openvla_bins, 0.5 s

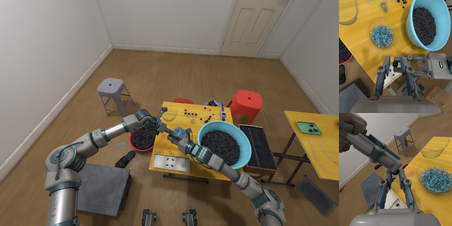R 10 145 755, -70 -26 66, 71 -26 65, 17. L 0 110 746, 54 40 74, 71 26 -65, 26. Base. Head 0 52. Camera 867, 0 -62 -79

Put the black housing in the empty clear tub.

128 128 128 128 128 128 0 130 125 129 85 114 167 69 128 128 128 128 128
